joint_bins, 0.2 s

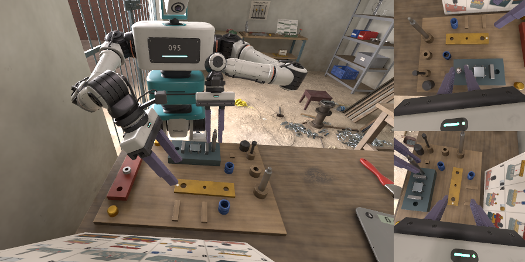R joints 68 11 -44 69 -110 94 -37, 581 -1 1007, 7 48 -87, 99 -14 0, 70. L joints 78 41 -76 132 -120 99 85, 426 137 982, 44 0 -90, 0 -100 0, 30. Torso joints 386. Base. Camera 920 21 1390, -80 8 -60, 8 100 3

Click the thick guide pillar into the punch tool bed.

128 128 128 128 128 128 128 140 133 127 134 126 139 132 125 60 128 128 128 128
